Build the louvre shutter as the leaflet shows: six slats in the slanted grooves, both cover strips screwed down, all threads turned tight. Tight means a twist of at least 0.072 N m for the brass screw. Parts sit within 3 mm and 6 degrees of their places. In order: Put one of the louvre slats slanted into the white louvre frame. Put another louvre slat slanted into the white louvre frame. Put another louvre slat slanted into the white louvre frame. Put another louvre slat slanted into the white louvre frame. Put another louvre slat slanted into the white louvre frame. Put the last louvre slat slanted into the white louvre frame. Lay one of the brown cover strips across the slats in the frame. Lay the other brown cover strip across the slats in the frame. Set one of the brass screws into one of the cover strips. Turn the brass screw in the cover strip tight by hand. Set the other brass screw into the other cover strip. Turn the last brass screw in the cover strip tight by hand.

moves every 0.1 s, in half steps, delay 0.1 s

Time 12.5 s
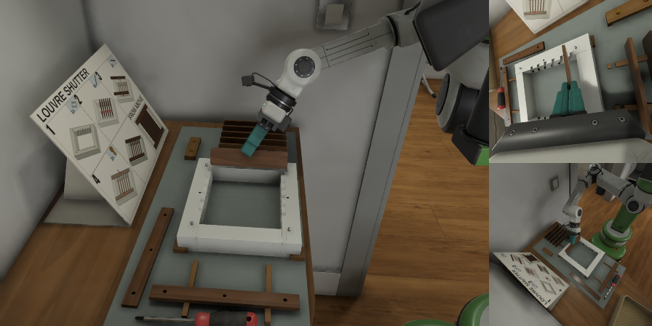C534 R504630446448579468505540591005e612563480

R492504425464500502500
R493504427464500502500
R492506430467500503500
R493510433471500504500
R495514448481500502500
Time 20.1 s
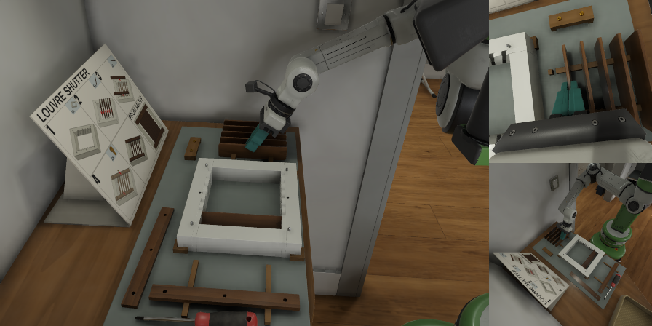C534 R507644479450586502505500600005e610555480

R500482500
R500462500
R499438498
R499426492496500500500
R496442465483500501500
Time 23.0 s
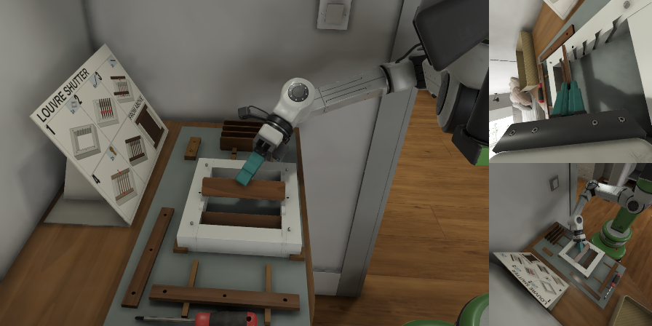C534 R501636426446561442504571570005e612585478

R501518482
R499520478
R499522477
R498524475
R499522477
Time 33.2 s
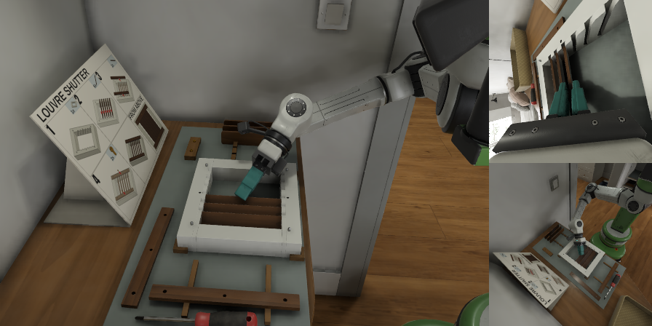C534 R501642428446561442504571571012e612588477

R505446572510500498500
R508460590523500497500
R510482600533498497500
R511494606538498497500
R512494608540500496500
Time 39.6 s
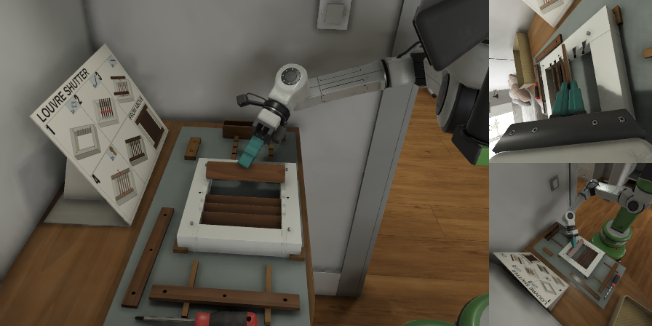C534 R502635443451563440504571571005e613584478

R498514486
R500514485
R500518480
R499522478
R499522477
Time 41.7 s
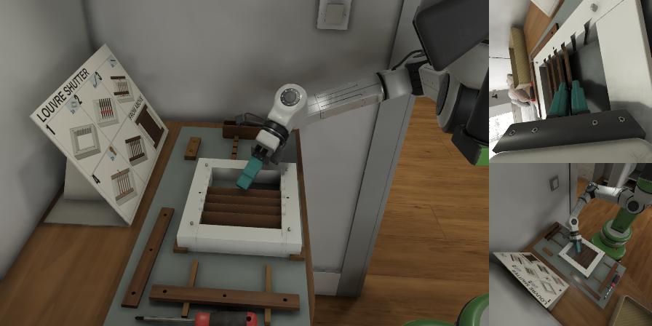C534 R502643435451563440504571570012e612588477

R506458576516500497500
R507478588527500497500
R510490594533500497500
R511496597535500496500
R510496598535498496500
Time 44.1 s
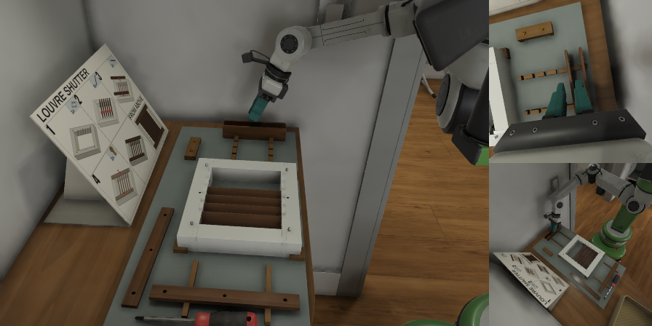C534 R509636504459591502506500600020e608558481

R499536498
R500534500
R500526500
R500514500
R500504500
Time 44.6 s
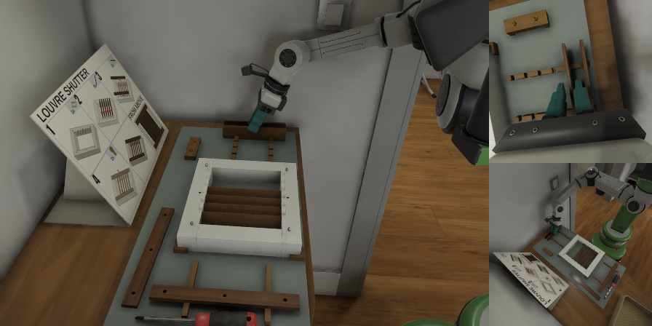C534 R509643504459591502506501600020e607562481

hold
R500498500500500500480
hold
hold
hold
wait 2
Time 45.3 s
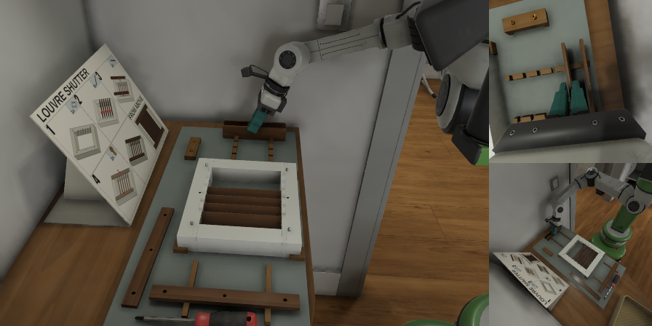C534 R509644504459591502506500600007e607562481

hold
hold
R500484500
R500464500
R499436498
R500424489496500502500
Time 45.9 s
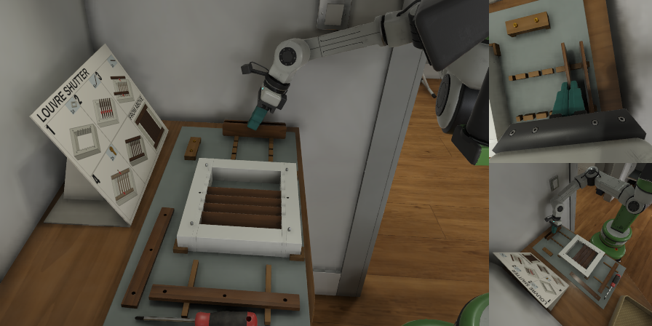C534 R509639504459591502506500600005e608558481

R497444462483500501500
R494476435472500501500
R490494421466500502500
R491502419464500502500
R491504419462498503500
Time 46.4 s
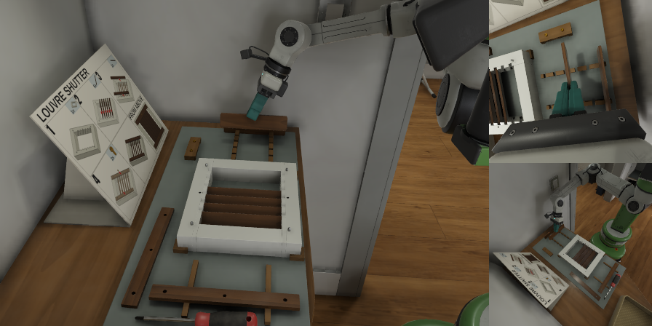C534 R507629492458590487506517598005e610557480

R491504419462498503500
R492504421464500502500
R491504419464500502500
R491502419464500502500
R492502421464500502500e497544497
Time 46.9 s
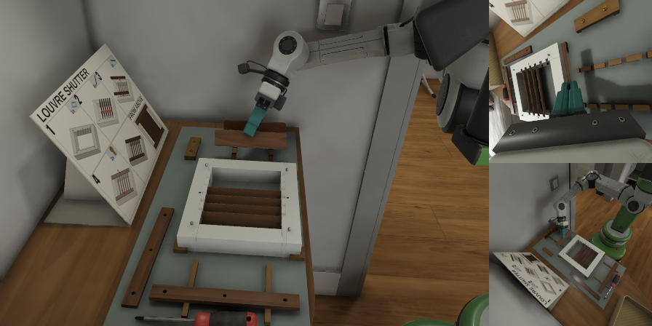C534 R505631471456579458505549587005e611569480

R493506423468500501500
R493510429472500501500
R496516445481500502500
R498518466
R500512485
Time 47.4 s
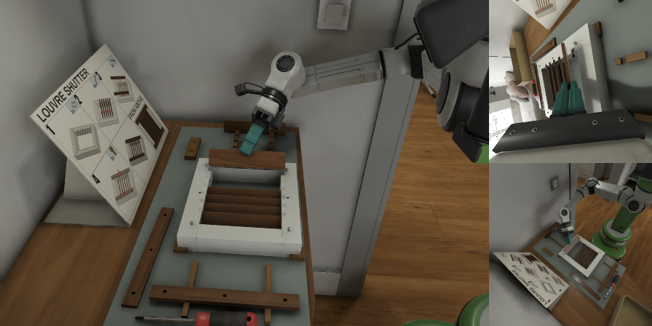C534 R503633451455565438504571571005e611581479

R500504496
R500500500
hold
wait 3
R499506494
R497512488498500501500
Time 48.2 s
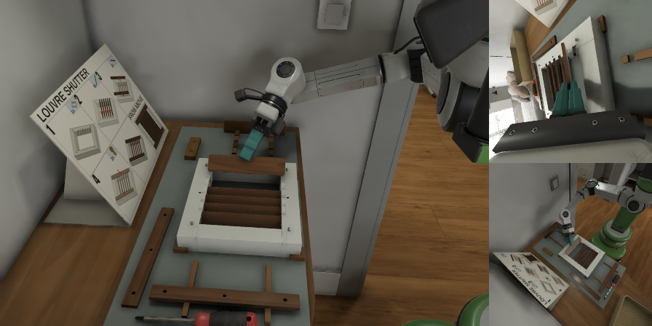C534 R503635450455565438504570571005e611582479

R497514484
R497514484
R498518481
R499520478
R499522477
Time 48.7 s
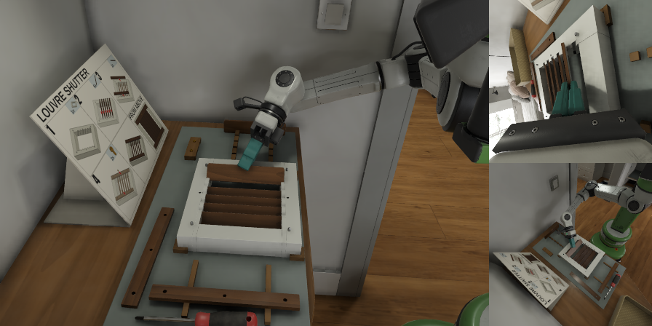C534 R502640445455564438504571570005e610585478

R499524477
R499524477
R500518480
R499510487
R500504496499500498510
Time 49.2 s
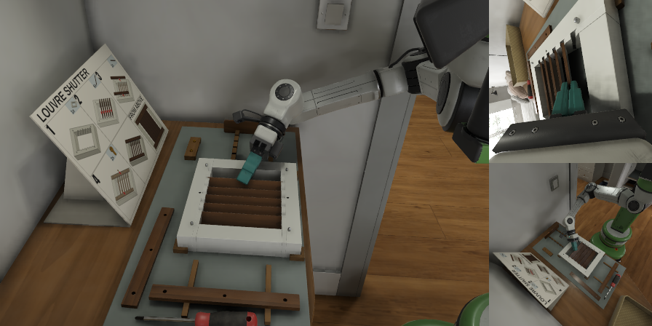C534 R502645440455564438504571570005e609588478

R500500500499500498507
R500500500500500500500
hold
hold
hold
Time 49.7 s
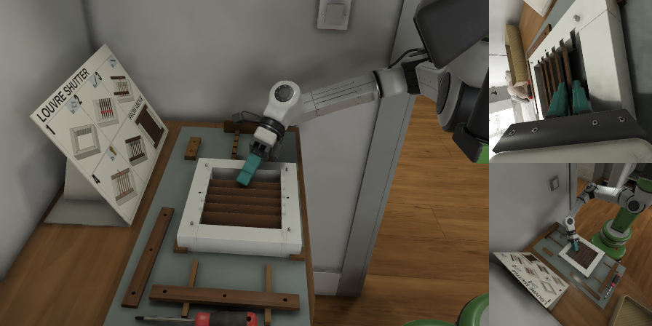C534 R502645439455564438504571570012e609588478

hold
hold
R502484514
R503470532502500499508
R503454553506500499500
R505448572511500500500
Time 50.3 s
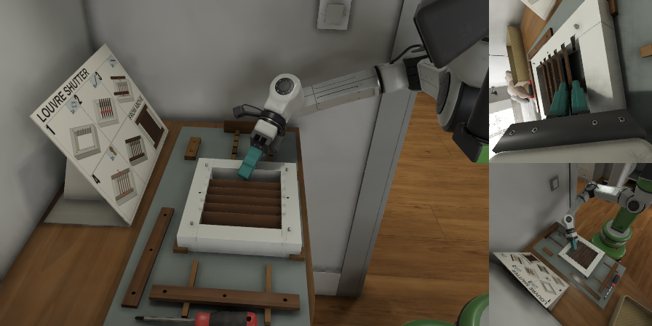C534 R502639446455565439504570571012e610584478

R509462592522500499500
R509482603532500499500
R510490609539500500500
R511492611539500500500
R511492611541502500500
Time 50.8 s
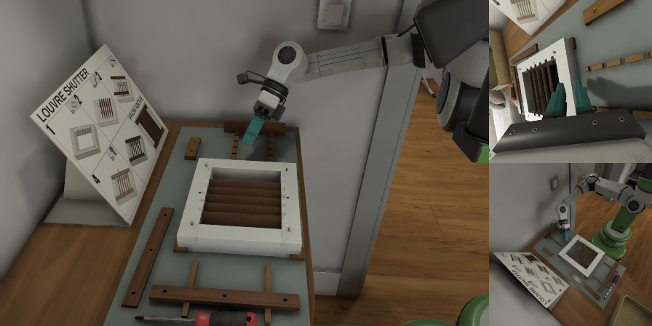C534 R505634473455580460504547588020e611570480

R511492611540502498500
R511490613540502498500
R511492611539500500500
R511490606539500500500
R511492597535502500500
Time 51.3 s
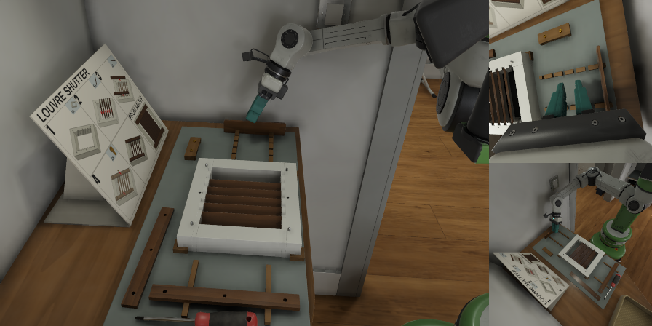C534 R508631502455589491505513599020e610561480

R508504569525502498500
R503516538514500498500
R502514514506500499500
R502506504
hold
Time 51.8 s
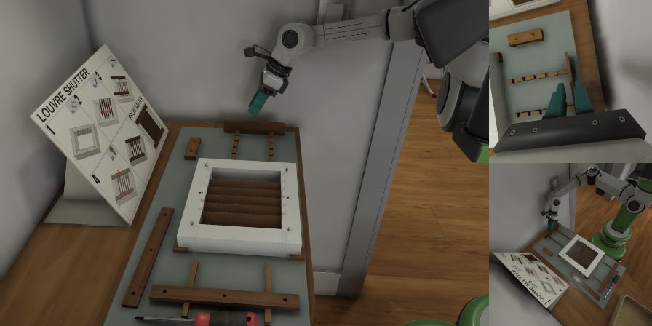C534 R509633512456590502506500600020e609560481

hold
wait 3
R500510500
R500524500
R500534500
R500536500
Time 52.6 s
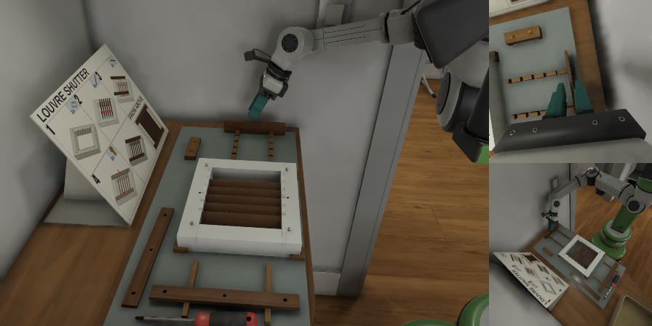C534 R509638512456590502506500600020e609563481

R500534500
R500526500
R502516499
hold
hold
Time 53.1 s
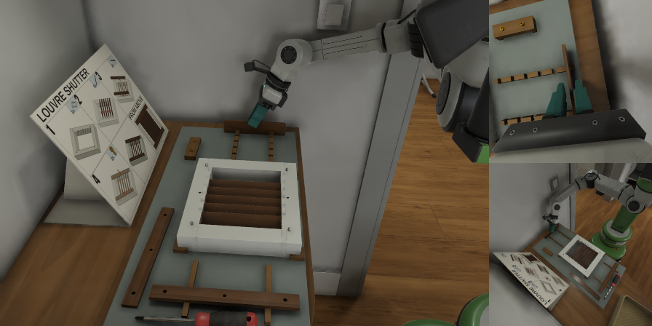C534 R509644512456590502506500600020e608567481

R500498500500500500480
hold
hold
hold
hold
hold
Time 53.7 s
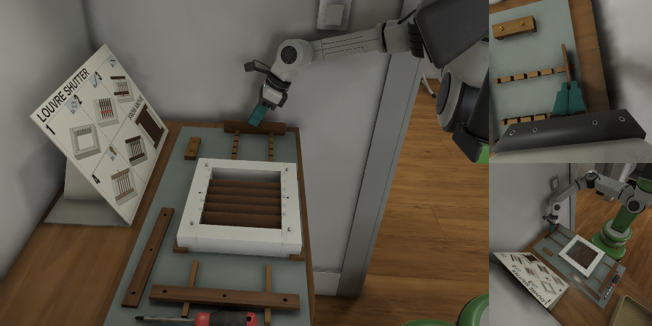C534 R509643512456590502506500600005e608566481

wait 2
R500482500
R499462498
R499438498
R500426489496500500500
R497442462483500501500
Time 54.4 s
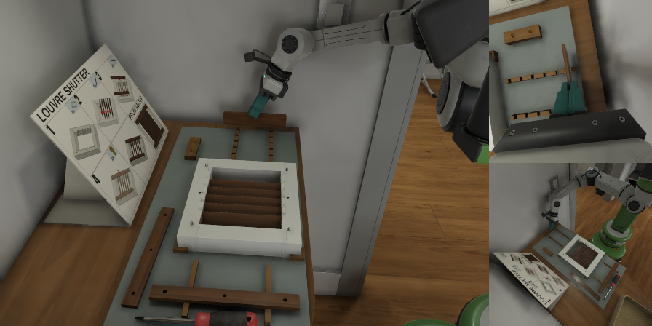C534 R509634512456590502506500600005e609562481

R494474435470500502500
R490496421465500504500
R490502417464498502500
R490506417464498502500
R490506417464500502500
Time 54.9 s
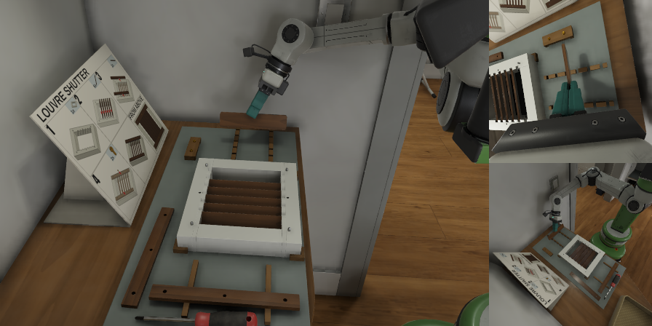C534 R507629491454586475505530595005e611565480

R491504419464500502500e502532499
R491502419464500502500
R492502421464500502500
R492502421464500502500
R493506423466500502500
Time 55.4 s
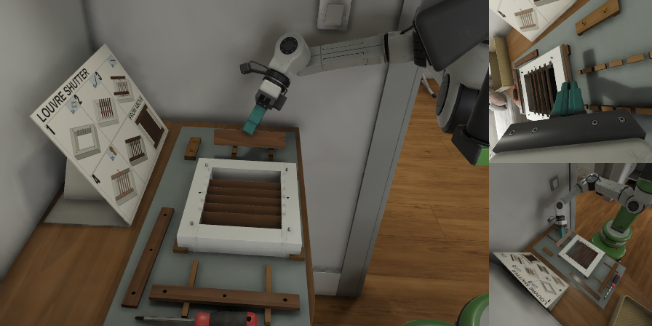C534 R504630470453572449505560580005e612575480

R493512427470500502500
R496516445481500502500
R498518464
R500512485
hold
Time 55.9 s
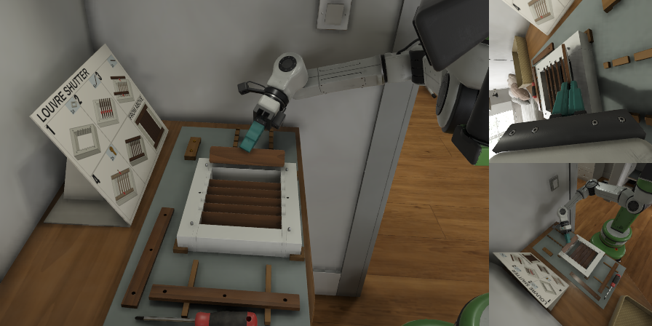C534 R503634458452563439504571571005e612583478

hold
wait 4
R500504496
R500510489
R499512487
R499512487
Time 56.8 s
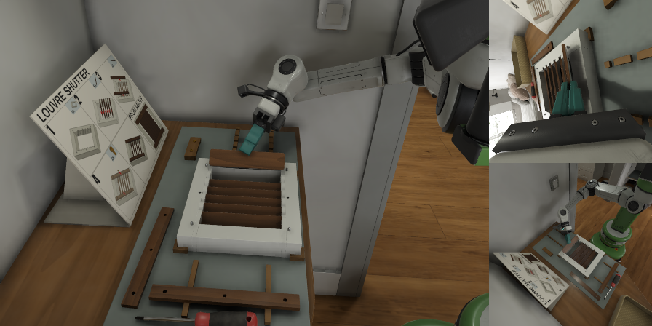C534 R503635457452564440504570571005e612584478

R499510487
R500510489
R500510489
R501510491
hold
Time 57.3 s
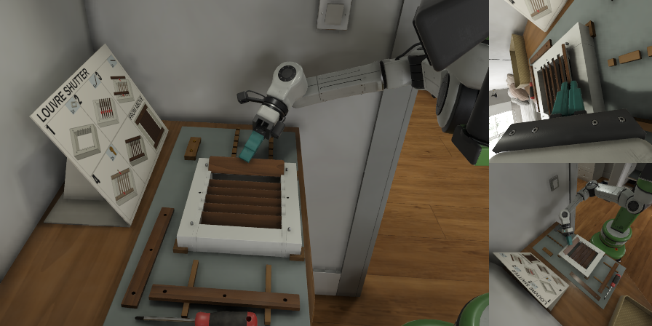C534 R503638453452564440504570571005e612586478

R499502498498500501510
R500500500500500500505
hold
hold
hold
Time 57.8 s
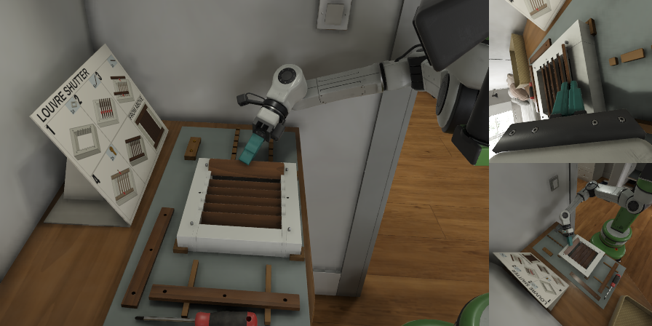C534 R503639453452563439504571571005e612586478

hold
hold
hold
hold
hold
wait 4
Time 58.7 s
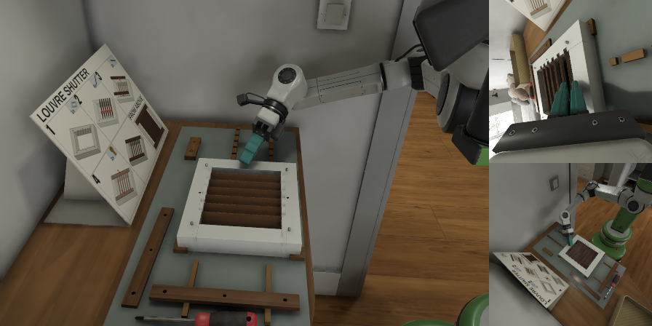C534 R503639453452563439504571570009e612586478

R500500500500500500500
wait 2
R501488513
R501474517502500499526
R497472484511500500500
R494480440518500501500
R491490413522500501500
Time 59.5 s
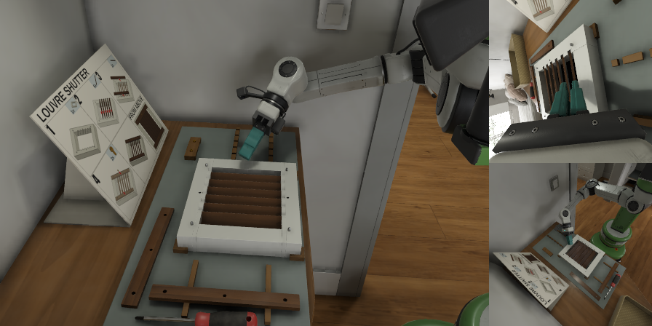C534 R502634449452567444504566575012e612580479

R490496402524502501500
R491500397525502498500
R490500400523500499500
R490500411522500499500
R493500423518500501500
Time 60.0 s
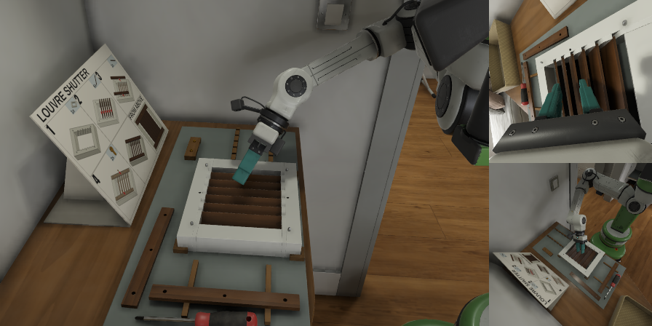C534 R500634423452578460505548588035e595555482

R494498431515500500500
R496498434514500498500e387406464
R495498439514500498500e418466476
R493500444513502499500e442514492
R492500436515502500500e434536494
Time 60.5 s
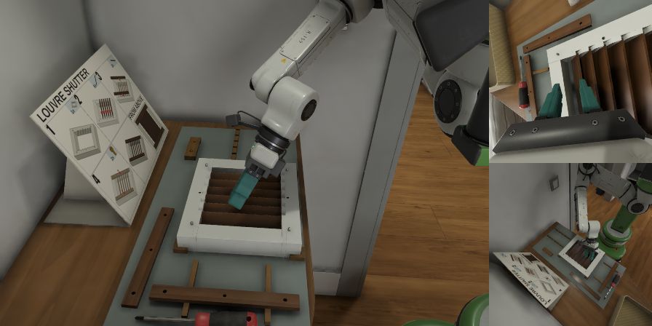C534 R498634406452583471505536593035e570539476

R490500417522502499500e400544480
R489498403524502500500e372542459
R489498398524502501500e351528431
R492498399524502501500e347520407
R490498400526502500500e351514386
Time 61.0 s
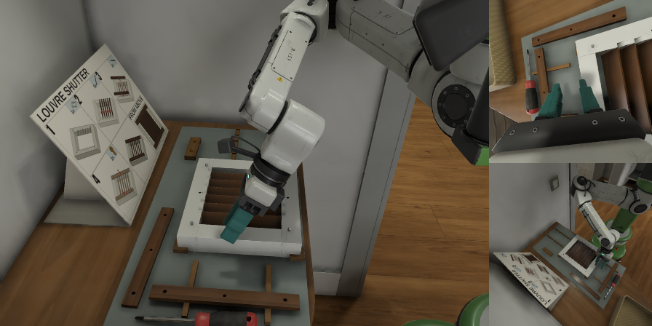C534 R496634382452587488505516599035e537548462

R489506404524502501500e367516379
R492518414522502499500e390522375
R495530439515500500500
R499536468
R501528491502500499500
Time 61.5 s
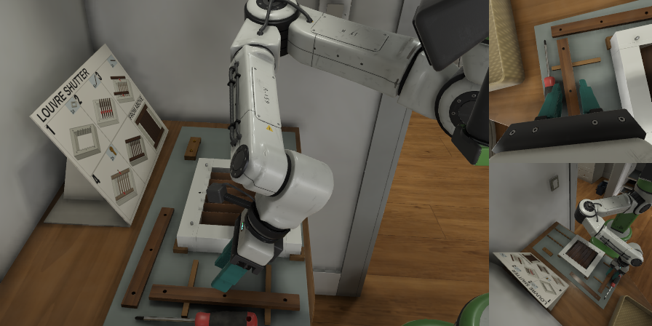C534 R494638363452587502506501600035e514552438

hold
R500502500
hold
hold
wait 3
R500510500
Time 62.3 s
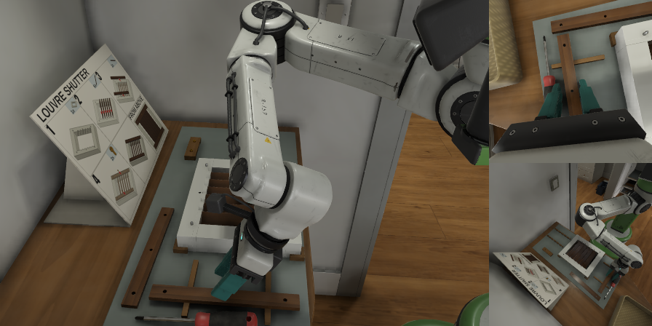C534 R494641363452588503506500600035e512556436

R500520500
R499524498
R502520499
R500518500
R500516500
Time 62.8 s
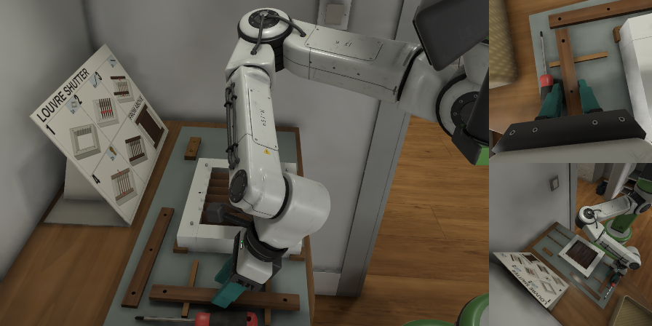C534 R494646363452588503506500600035e512559436

R500510500
R500504500501498502500
R500500500
R502498499500500500465
hold
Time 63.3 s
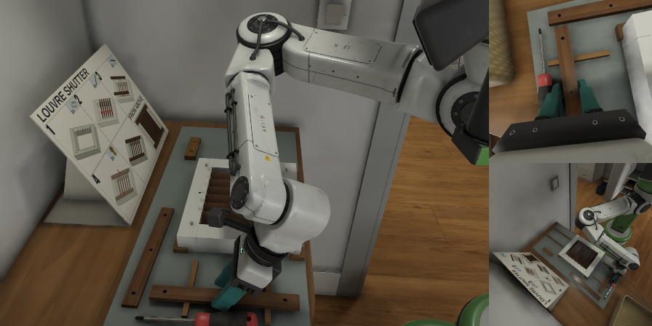C534 R494648363451587503506500600035e511561435

hold
hold
hold
hold
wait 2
R500482500
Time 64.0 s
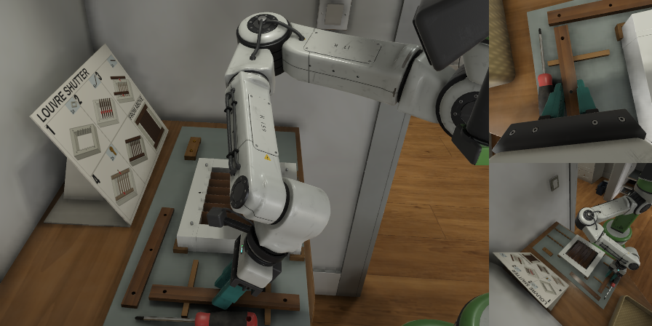C534 R494648363452587503506500600027e511561435

R500458500e504462505
R501430502e510442502
R502416506500504500500
R511436526500518500500
R521466543500530500500
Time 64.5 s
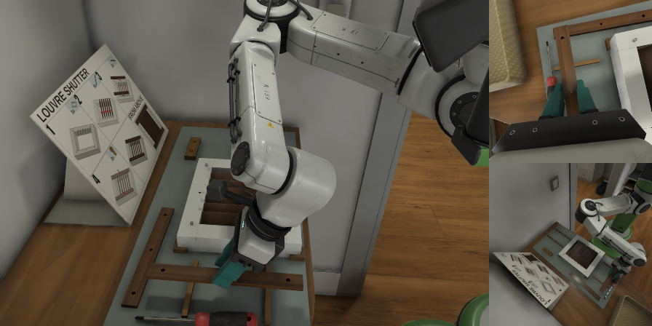C534 R495632365452587505511500599027e514549438

R526490554500536500500
R526496556500538500500
R529500557500540500500
R528500555502540499500
R528500555502538499500
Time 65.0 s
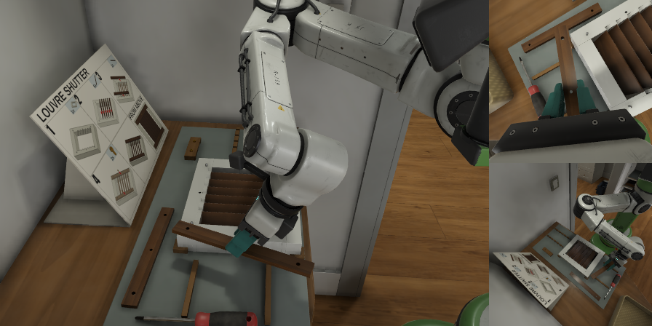C534 R502631380457587521545500589027e518550444

R528500555500538500500e518500521
R531500556500538500500
R530500555500538500500
R530502555500540500500
R530500555502540499500
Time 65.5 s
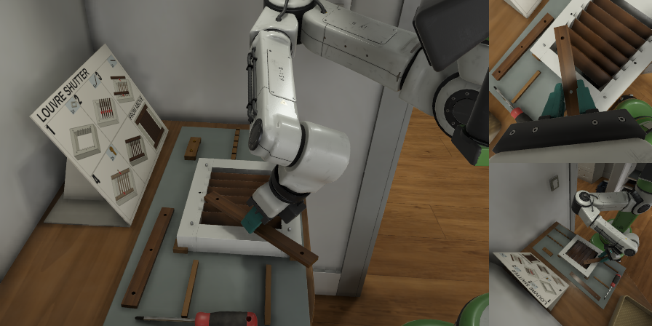C534 R509631394466588535573501568027e524551451

R530500555502538499500
R530500555500538500500
R530500555500538500500
R529500553500538500500
R529500553500538500500
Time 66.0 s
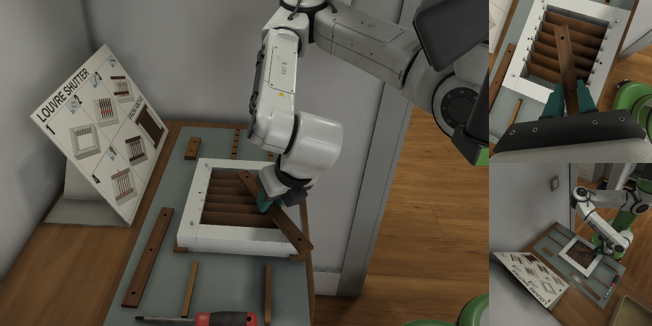C534 R517631409481588544592501539027e534553460

R531498552500538500500
R531498552500538500500
R531500552500538500500
R528504549500536500500
R525508544500532500500
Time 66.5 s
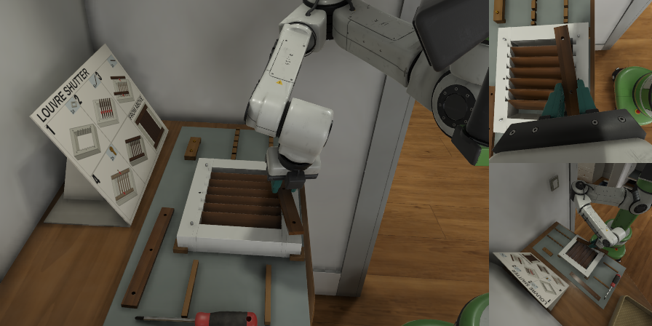C534 R525631421495588548600501508027e544553468

R519520529500522500500
R510530513502512499500
R502522504
R500506500500500500500
R500498500
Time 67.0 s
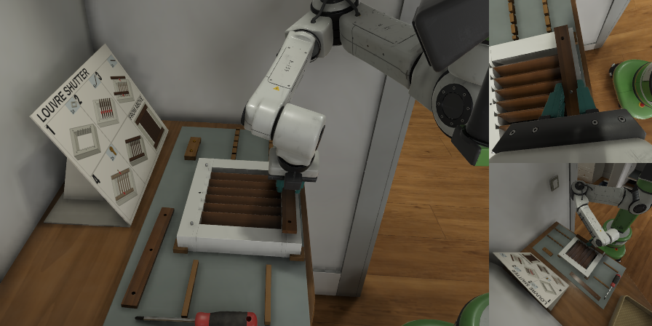C534 R528636426503587549600501494027e550557472

hold
hold
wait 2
R500506500
R500512500
R500514500499500498500
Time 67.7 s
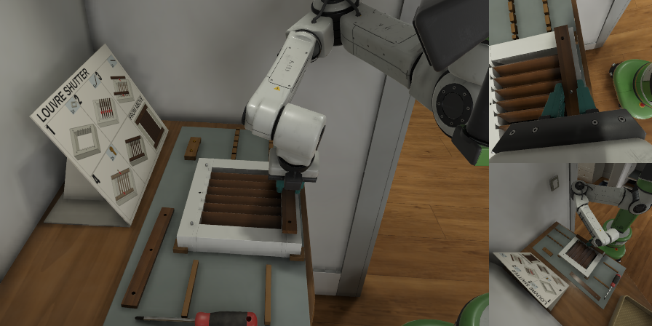C534 R528638426502588548600501494027e550558472

R503512501
R503512501
R500510500500500500510
R499506498500500500509
hold
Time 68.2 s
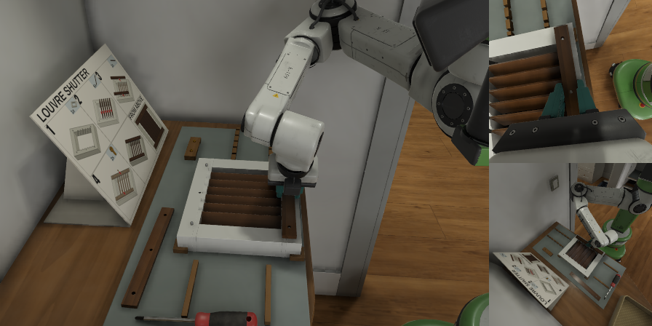C534 R528640427503588548600500494027e550560472

hold
hold
hold
hold
hold
R497480499
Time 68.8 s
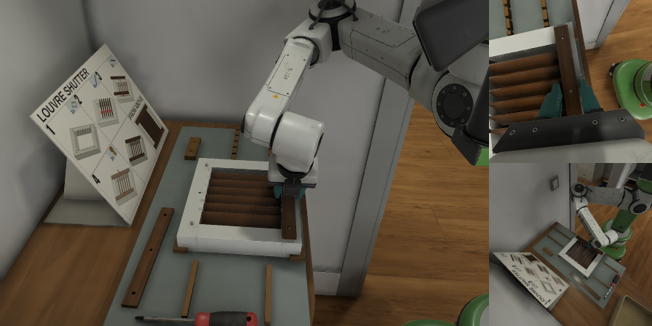C534 R528640426503588548600500494036e550560472

R489464496500500500508
R462464482
R429476467502500499500
R409488454502502499500e419494448
R403496450503502501500e414476437
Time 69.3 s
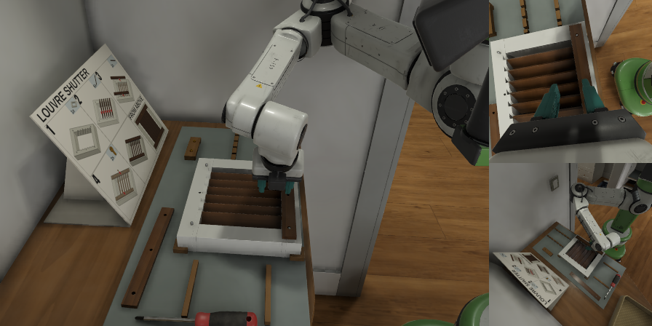C534 R517634422503587549600499494044e544556468

R399498452e418478431
R399498452
R399500452500502500500
R401502451
R399500452503502501500
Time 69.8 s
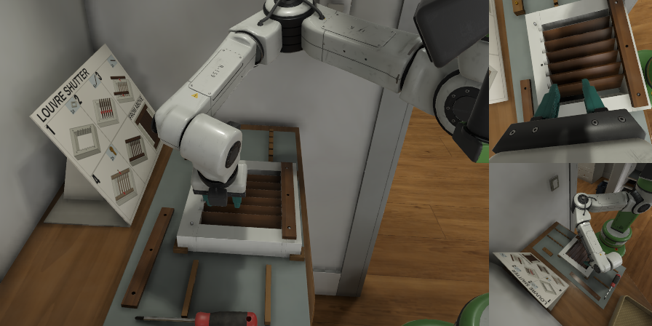C534 R491633409505587550600499492044e523554451

R399500452
R398500450
R403502452501500502500
R418520461
R438540472501500502500
